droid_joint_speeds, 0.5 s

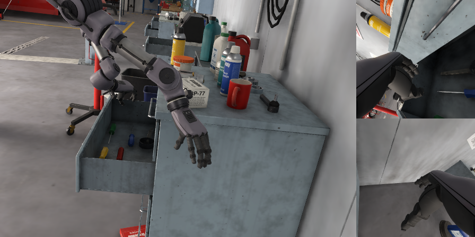R joints 51 -23 11 137 34 -137, 616 94 284, 0 0 -100, 100 0 0, 96, tips 15 -12 123, 26 105 124, 5 106 125, -16 106 122, -40 102 103. L joints -50 3 100 119 78 -71, -45 389 191, -27 42 -87, -17 -91 -38, 38, tips 15 -20 124, 23 -73 126, 5 -74 125, -11 -40 67, -27 -37 60. Torso joints 592. Base. Camera 1159 -610 739, -61 70 -37, 72 68 11

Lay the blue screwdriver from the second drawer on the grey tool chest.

[-0.01, 0.00, 0.03, 0.01, 0.01, -0.02, 0.00, 0.000, 0.000, 0.000, 0.000, 0.000, 0.000, 0.000, 0.000, 0.000, 0.000, 0.000, 0.000, 0.000, 0.000, 0.000, 0.05, 0.02, -0.09, -0.01, -0.04, -0.10, 0.60, 0.000, 0.000, 0.000, 0.000, 0.000, 0.000, 0.000, 0.000, 0.000, 0.000, 0.000, 0.000, 0.000, 0.000, 0.000, 0.000, 0.000, 0.000, 0.000]
